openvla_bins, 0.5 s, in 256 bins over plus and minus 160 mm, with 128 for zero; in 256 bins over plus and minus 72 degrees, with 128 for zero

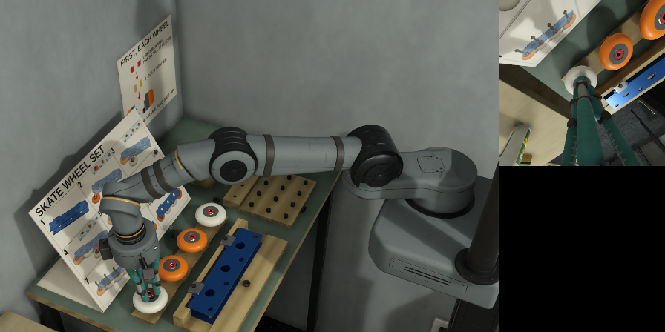R -228 283 1552, 8 73 68, 37 -66 65, 20. Base. Camera 1304, 1 -75 -66

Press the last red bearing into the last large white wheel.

128 130 130 128 128 128 0 128 128 128
